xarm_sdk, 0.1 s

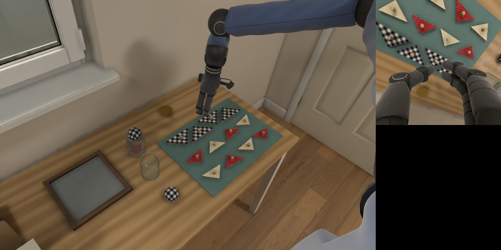R 552 -685 920, 1 7 -100, -10 99 6, 18, tips 0 -21 176, 15 19 178, -15 19 178. Camera 266 100 1691, 29 -63 -72, -88 -47 6
arm.set_servo_cartesian([551.8, -684.6, 919.7, 176.3, 0.9, -174.3])
arm.set_gripper_position(98)
arm.move_thumb(0.0, -20.8, 176.5)
arm.move_index(15.2, 19.3, 178.0)
arm.move_middle(-15.2, 19.3, 178.0)

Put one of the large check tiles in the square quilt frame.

arm.set_servo_cartesian([556.9, -684.4, 916.9, 177.3, 0.4, -172.7])
arm.set_gripper_position(101)
arm.move_thumb(0.0, -20.9, 176.7)
arm.move_index(15.2, 19.8, 178.0)
arm.move_middle(-15.2, 19.8, 178.0)
